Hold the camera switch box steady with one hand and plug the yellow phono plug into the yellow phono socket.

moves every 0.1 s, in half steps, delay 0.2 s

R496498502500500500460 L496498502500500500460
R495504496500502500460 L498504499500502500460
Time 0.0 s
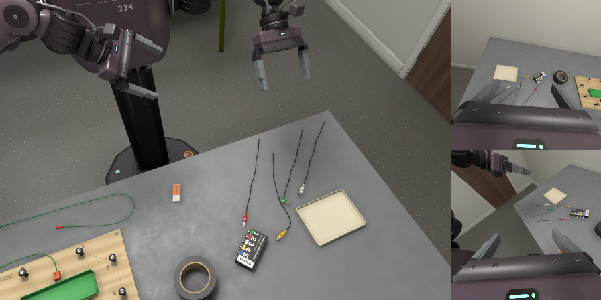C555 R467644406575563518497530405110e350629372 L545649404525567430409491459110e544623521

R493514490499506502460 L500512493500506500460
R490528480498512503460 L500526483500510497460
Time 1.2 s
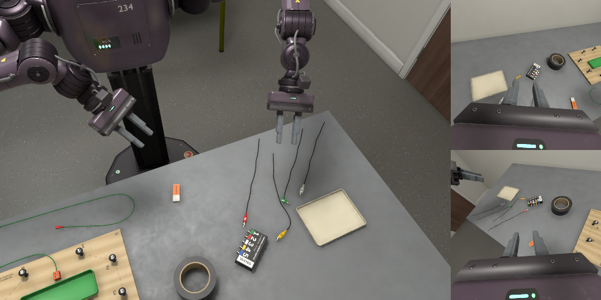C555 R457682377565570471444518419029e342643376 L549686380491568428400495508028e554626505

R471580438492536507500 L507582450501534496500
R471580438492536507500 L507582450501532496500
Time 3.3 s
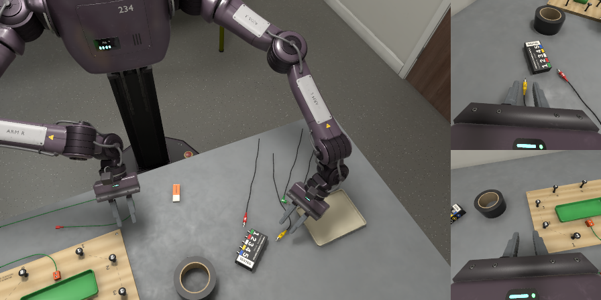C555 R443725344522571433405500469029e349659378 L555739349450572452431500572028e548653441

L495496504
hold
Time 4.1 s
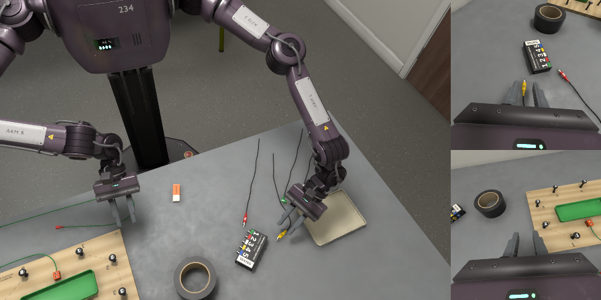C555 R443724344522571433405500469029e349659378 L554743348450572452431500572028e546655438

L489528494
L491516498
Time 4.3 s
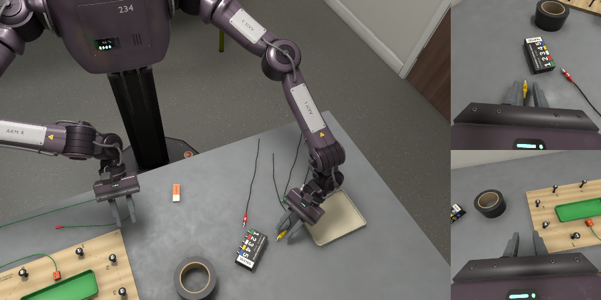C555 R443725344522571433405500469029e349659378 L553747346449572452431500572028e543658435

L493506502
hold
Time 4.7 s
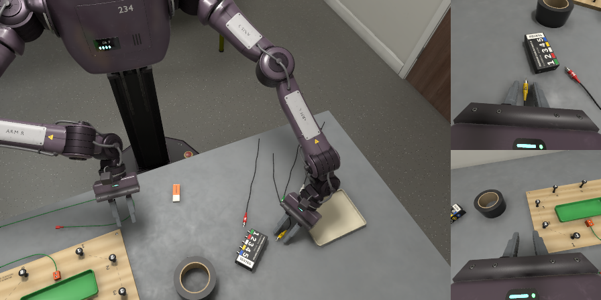C555 R443724344522571433405500469029e349659378 L552750346450572452431500572028e541660433

R497498500
hold
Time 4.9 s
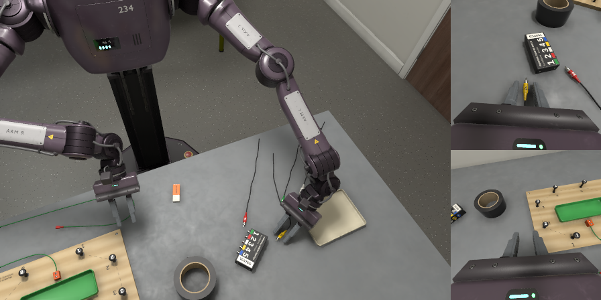C555 R443724344522571433405500469029e349659378 L552750346449572452431500572028e540660432

hold
hold
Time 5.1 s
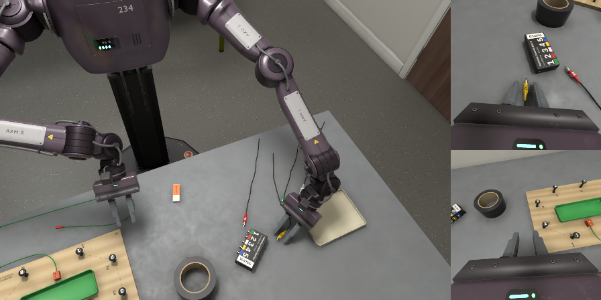C555 R443724344522571433405500469029e349659378 L552750346449572452431500572028e540660432

hold
hold
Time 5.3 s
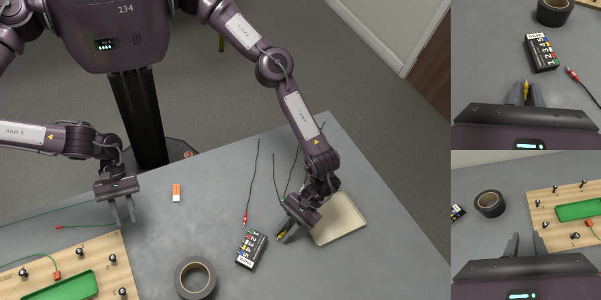C555 R443724344522571433405500469029e349659378 L552750345449572452431500572010e540660432

hold
hold
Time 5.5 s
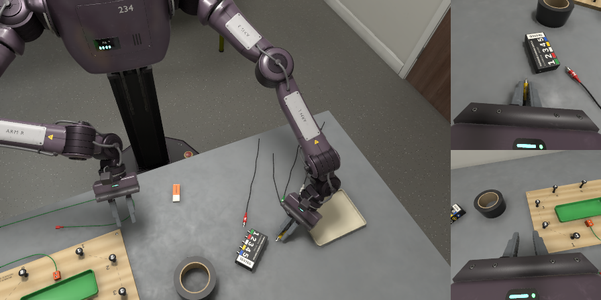C555 R443724344522571433405500469029e349659378 L552750346449572452431500572009e540660432

L495498504
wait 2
L492488504
L489476504
L488460503
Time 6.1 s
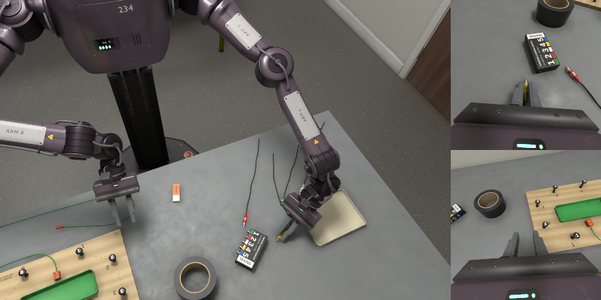C555 R443724344522571433405500469029e349659378 L552750346449572452431500572009e541660433

L482448504500498500500
L471450508500494500500
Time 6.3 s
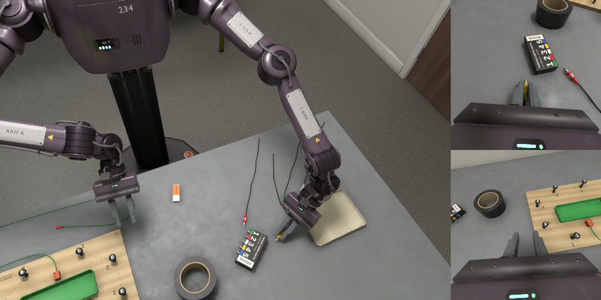C555 R443724344522571433405500469029e349659378 L551747346450572452431500572009e544657436

L459460512500488500500
L444476515500478500500
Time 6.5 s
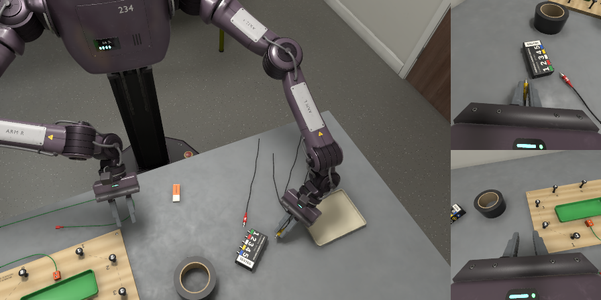C555 R443724344522571433405500469029e349659378 L549741346451572451430500571009e549655443

L432488517500470500500
L427494518500466500500
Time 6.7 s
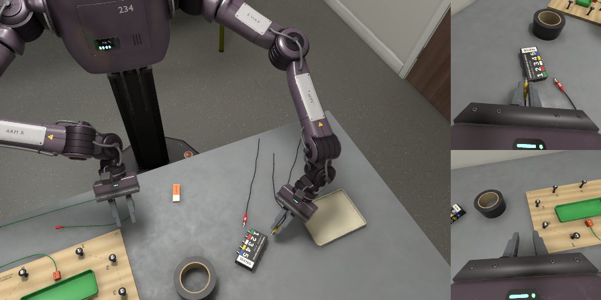C555 R443724344522571433405500469029e349659378 L544738347454572449426500567009e553655452

L424498518500466500500
L423500520497466500500
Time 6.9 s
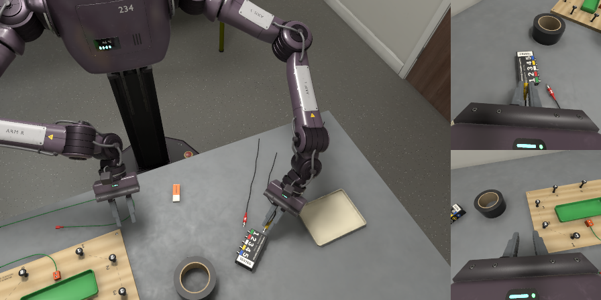C555 R443724344522571433405500469029e349659378 L537738349461572443418500557009e555656460

L424500518497464500500
L424500521500464500500
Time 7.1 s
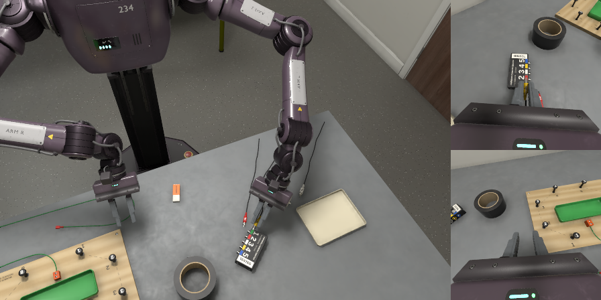C555 R443724344522571433405500469029e349659378 L529738351469572439411500546009e555657464

L426500522500466500500
L426500522500466500500
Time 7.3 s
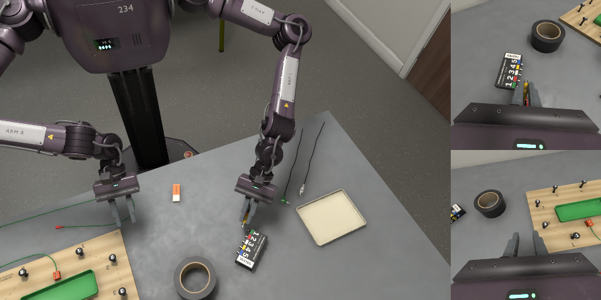C555 R443724344522571433405500469029e349659378 L520738353477572434405500533009e555659467

L426502522500464500500
L426502522498464499500
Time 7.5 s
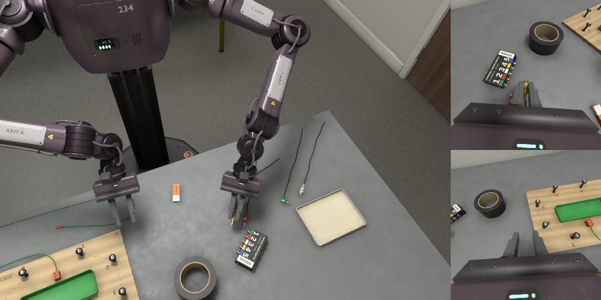C555 R443724344522571433405500469029e349659378 L512738356486572432402500520009e554661467

L426502522498464499500
L428500523501464498500
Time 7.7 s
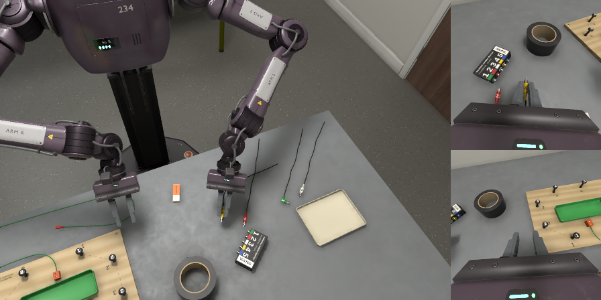C555 R443724344522571433405500469029e349659378 L504738358495572431400499506009e552666465

L429502522501466498500
L438506513500470500500
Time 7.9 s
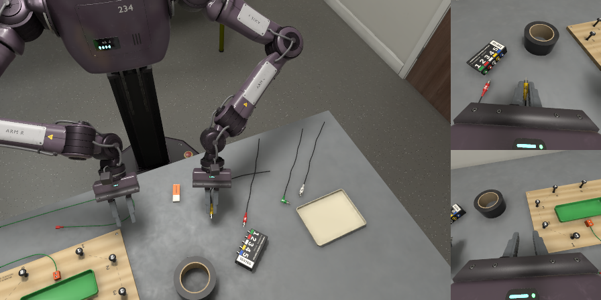C555 R443724344522571433405500469029e349659378 L496739360505572431400499492009e548671462

L453514500500476500500
L474522478498484499500
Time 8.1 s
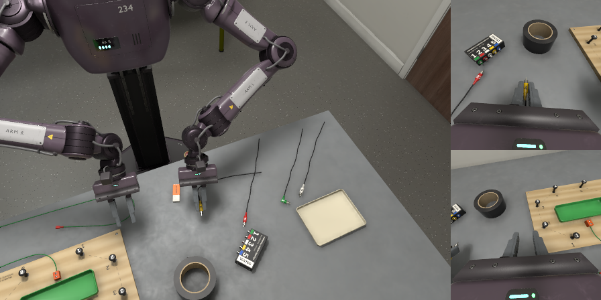C555 R443724344522571433405500469029e349659378 L488739362514572432402500480009e544676458

L492530461498492499500
L500532453500498500500
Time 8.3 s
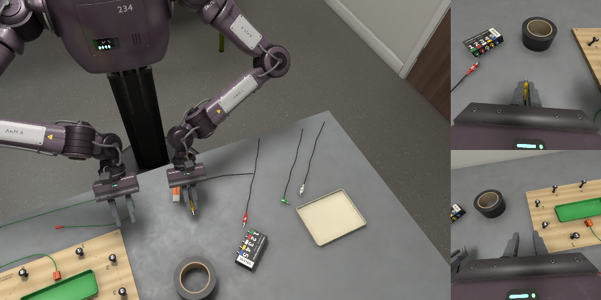C555 R443724344522571433405500469029e349659378 L484741361519572434404500472009e540678453

L504532455
L505524466e477516488
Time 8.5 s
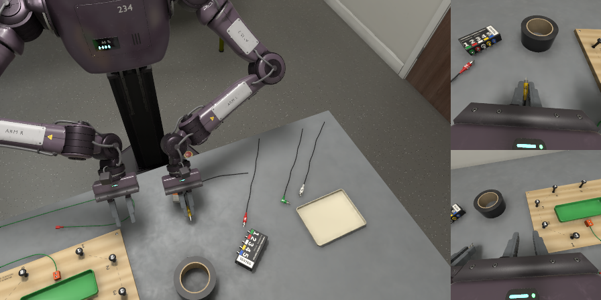C555 R443724344522571433405500469029e349659378 L484745356521572434405500470009e537680449

L504514478
L504508488
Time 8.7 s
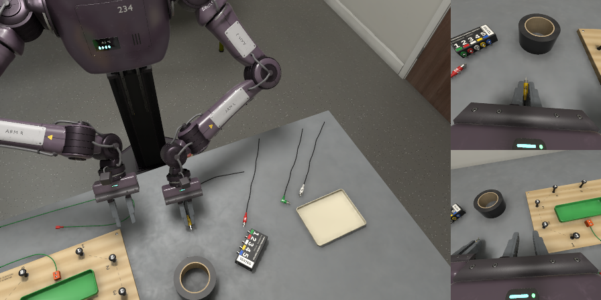C555 R443724344522571433405500469029e349659378 L484748351521572434405500470009e534682448

L502504494500500500519
hold
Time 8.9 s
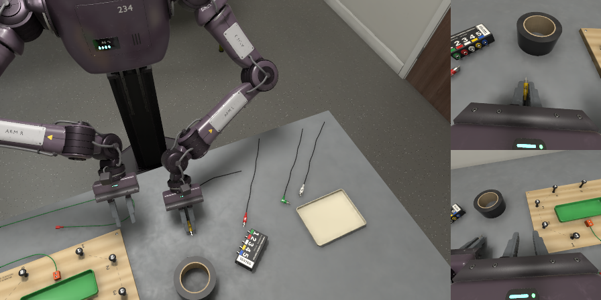C555 R443724344522571433405500469029e349659378 L485750349521572434405500470009e533683447

hold
L500498503
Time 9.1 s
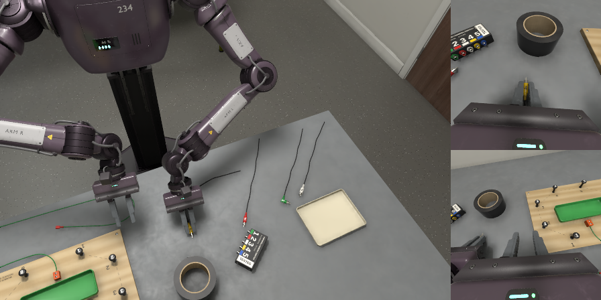C555 R443724344522571433405500469029e349659378 L485750348521572434405500470009e533683447

hold
hold
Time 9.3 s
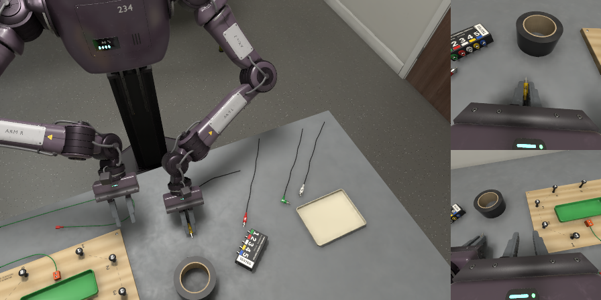C555 R443724344522571433405500469029e349659378 L485750348521572434405500470012e533683447

hold
hold
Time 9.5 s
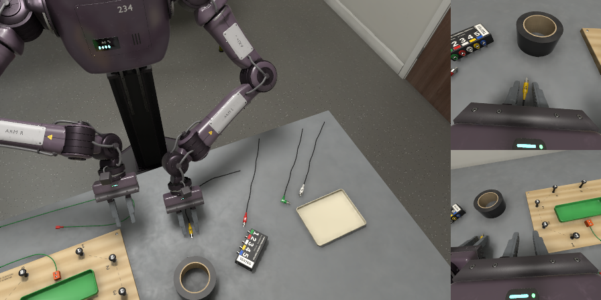C555 R443724344522571433405500469029e349659378 L485750348521572434405500470028e533683447

hold
hold
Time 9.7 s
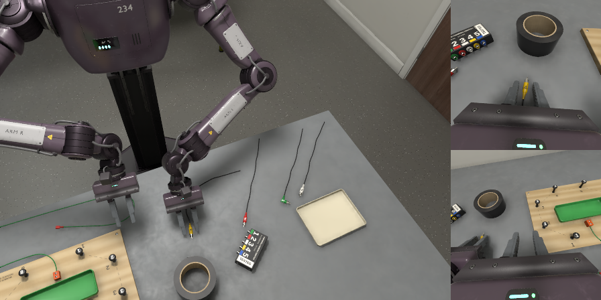C555 R443724344522571433405500469029e349659378 L485750348521572434405500470028e533683447

L502500501
L504500501
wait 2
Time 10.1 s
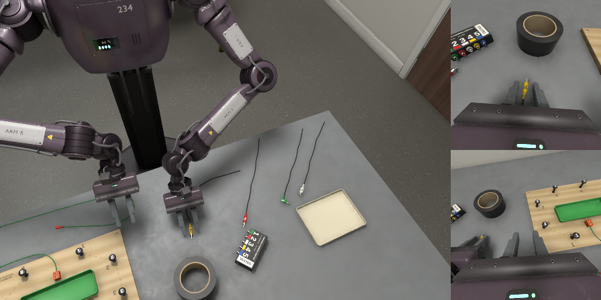C555 R443724344522571433405500469029e349659378 L485750348521572434405500470028e533683447

hold
L499492504
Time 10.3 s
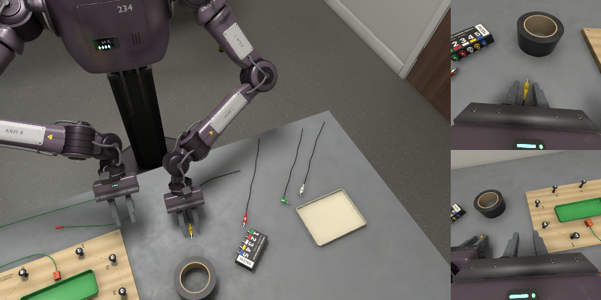C555 R443724344522571433405500469029e349659378 L485750348521572434405500470028e533683447

R502498501 L500484507
R509500504500502500500 L504476508500504500500
R518504506 L514472508500508500540
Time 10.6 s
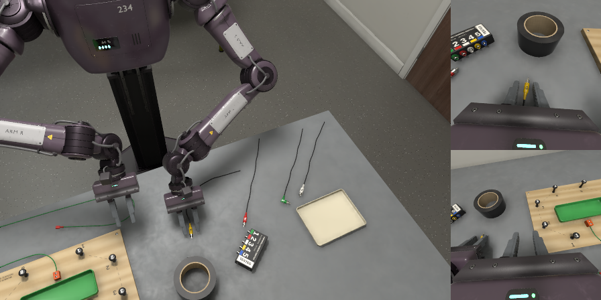C555 R443724344522571433405500469029e349659377 L485749349521572434405500470028e534682448

R531510508500502500500 L530472507500514500540
R544514511500504500500 L545472504501520498540
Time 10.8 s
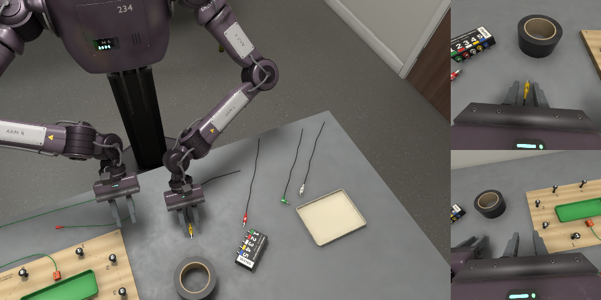C555 R444725344521571433405500470029e351661377 L486746349520572434404500472028e536681450

R560520513500506500500 L560478500503528500540
R572522514500508500500 L571484496503534500540
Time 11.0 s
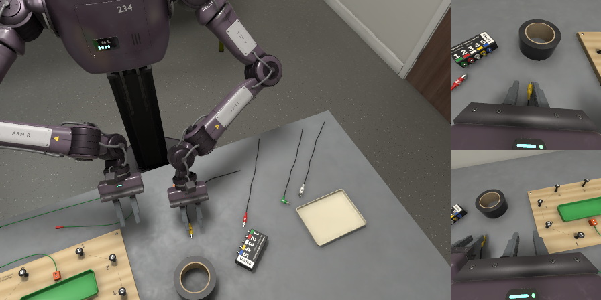C555 R448726345521571433404500471029e357664377 L490743350516572433403500478041e540679453

R580524517499508502500 L578486496504536501500
R582526517497506500500 L580486497504536501500
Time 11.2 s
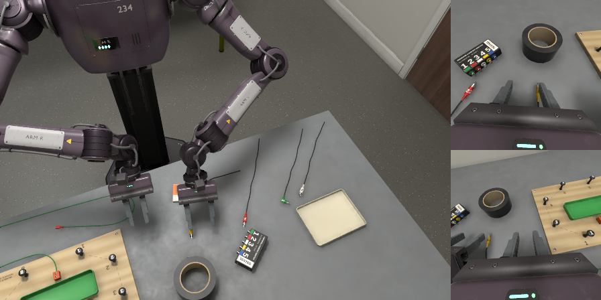C555 R455729346519571432404500473029e366669377 L497741349508573432401501489070e545674457

R580526517498506499500 L578488496503536500500
R574522515500506500500 L578490496503536500500
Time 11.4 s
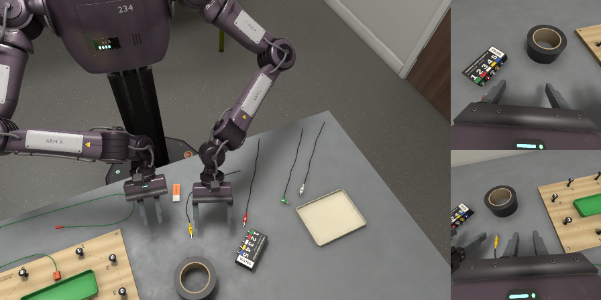C555 R465732348516571431403500476029e376673378 L506740349499574433400501503088e549669460

R560518513500506500500 L576488495503536500500
R547514510500504497500 L574488495503534500500
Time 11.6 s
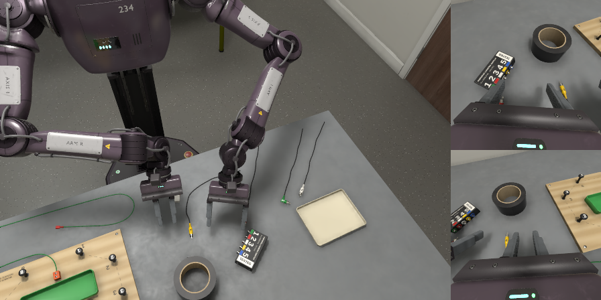C555 R474735349515571431402499479029e385675380 L515739348490575434401501517088e551665462

R531510508500502497500 L562488497503530500500
R521506506500502500500 L548490499503524500500
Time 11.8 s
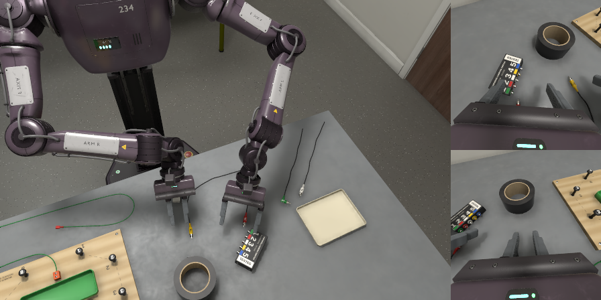C555 R480737350513571431402499481029e392675381 L524738347481576437405501530088e553662461

L533492500502518501500
L522494501502510501500
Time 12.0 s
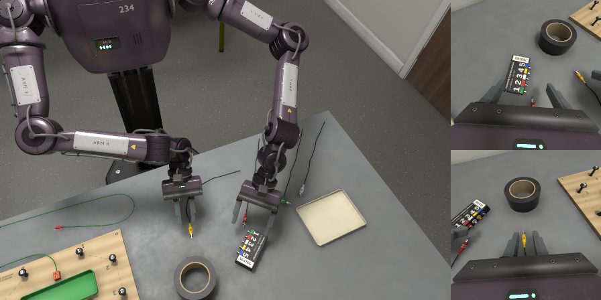C555 R484738351513571430402500482029e395675382 L531737347474576440408501540088e553660460

L509496502500504500500
hold
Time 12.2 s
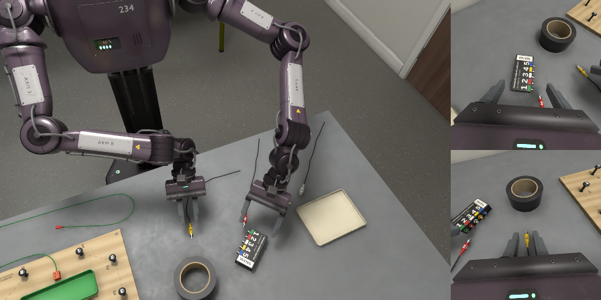C555 R485739351512571430402499482029e395675382 L535737347470576443411500546088e553659458

hold
R499498502
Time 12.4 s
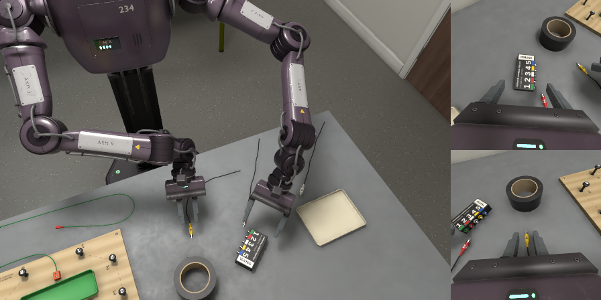C555 R485739351512571430402499482029e395675382 L535736347470576443412500547088e553659458

hold
hold
hold
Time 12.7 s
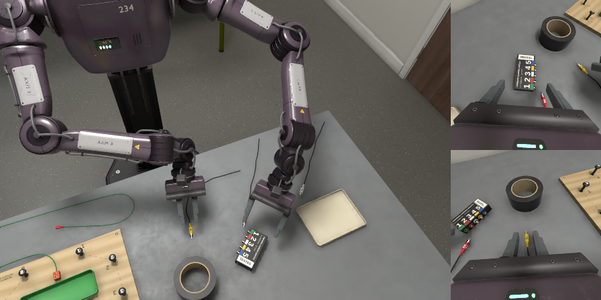C555 R485739351512571430402500482029e395675382 L535736347470576443411500546088e553659458

hold
hold
L494498501
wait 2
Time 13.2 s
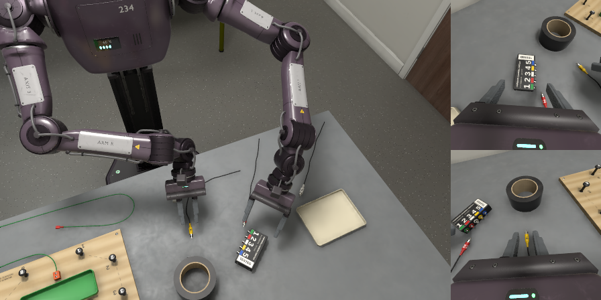C555 R485739351512571430402500482029e395675382 L535737347470576443411500546088e553659458

hold
R498506499 L497506498501500498500
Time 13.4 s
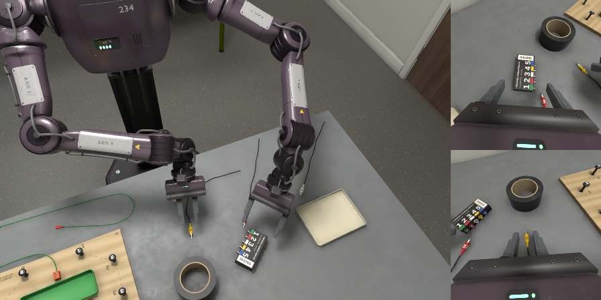C555 R485739351512571430402500482029e395675382 L535737347470576443411500546088e553659458

R498518496 L495518494
R498530493 L491534488
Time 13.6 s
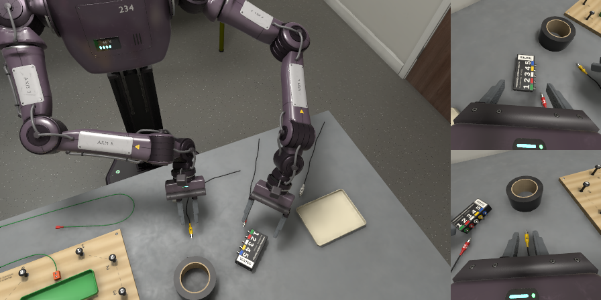C555 R485739351512571430402500482029e395675382 L535737346470577443411500547088e553660458

R500538490 L488546486
R500538490 L490546487
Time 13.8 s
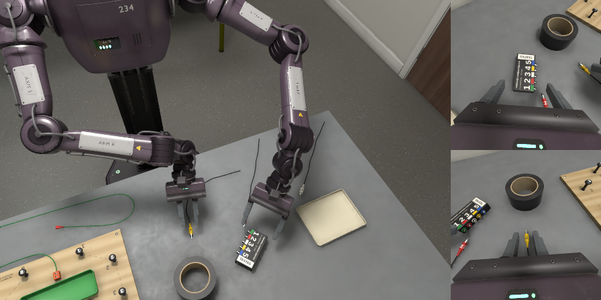C555 R485743350512571430402500482029e396674382 L534741345470577443411500547088e551661456

R498530493500498497500 L492536491
R498518496 L494520495
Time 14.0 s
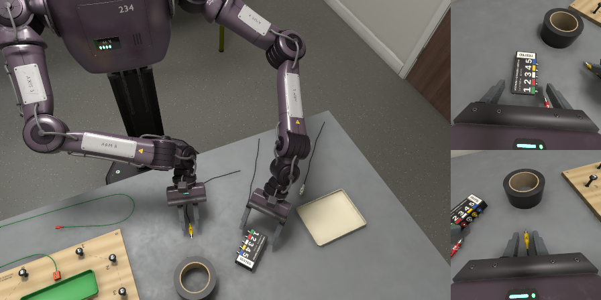C555 R485747349512571430402499482029e398674382 L533747343470577444412500547088e549664453

R497508498500500500500 L494508498
L497502500
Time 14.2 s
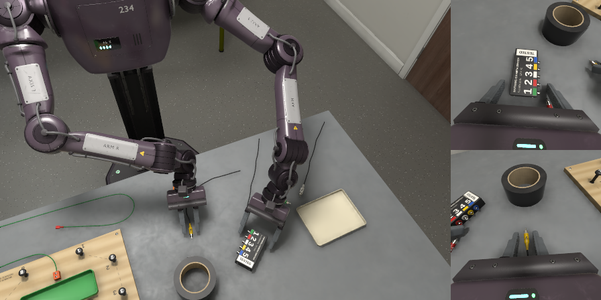C555 R485750348513570430402500482029e398673382 L533749342470577443412500547088e548665451

hold
hold
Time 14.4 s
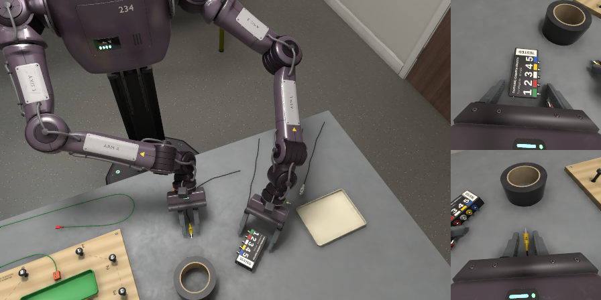C555 R485750348513571430402500482029e399673382 L533750342470577443411500547088e548666451

R496498502500500500472 L497498500500502500460
L497498500500502500460
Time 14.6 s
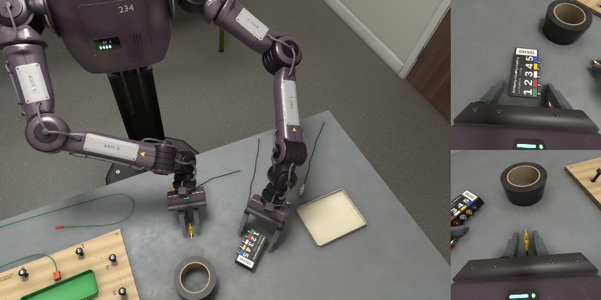C555 R485750348513571430402500482029e399673382 L533750342470577443411500547088e548666451

L498496503500500500460
hold
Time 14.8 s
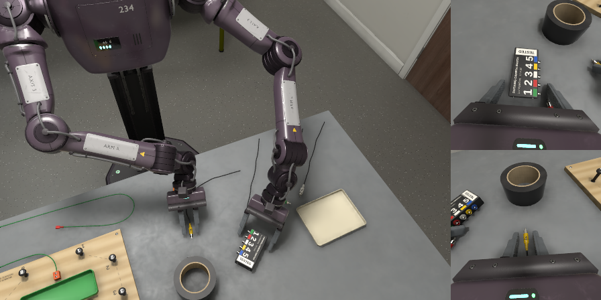C555 R485750348513571430402500482029e398673382 L533750342470577444412500547088e548666451

L499498502498500499460
L497498500498500499460
